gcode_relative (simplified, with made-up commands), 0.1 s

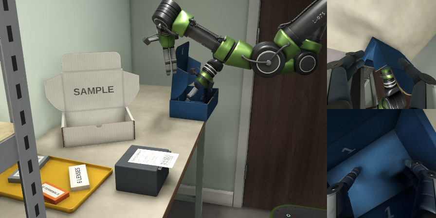R 601 -33 824, 30 -20 -93, -51 -86 2, 99, tips 0 -58 146, 12 57 147, -12 58 147. L 680 125 1018, -1 -33 -94, 39 -87 30, 75, tips 0 47 145, 12 -45 146, -12 -46 146. Base. Camera 371 1319 1279, 25 -91 -33, -96 -27 0

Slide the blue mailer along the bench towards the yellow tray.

T1 G91 G1 X3.8 Y3.2 Z-0.2 A-1.2 B-2.1 C3.0 S98.9
T1 M100 (index) 0.0 1.1 -0.1
T2 G91 G1 X-4.6 Y14.5 Z5.9 A2.7 B-1.4 C2.8 S73.9
